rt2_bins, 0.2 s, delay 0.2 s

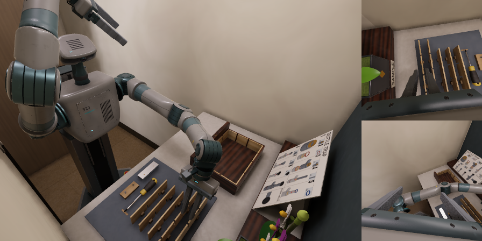R 270 90 678, 19 67 -72, 84 -48 -23, 128. L 752 -107 175, -1 -36 -93, -100 3 0, 24. Base. Camera 914 -410 849, -45 66 -60, 81 58 3

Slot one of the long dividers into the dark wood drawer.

0 129 127 128 128 128 128 0 129 127 127 128 128 128 207 129 128 128
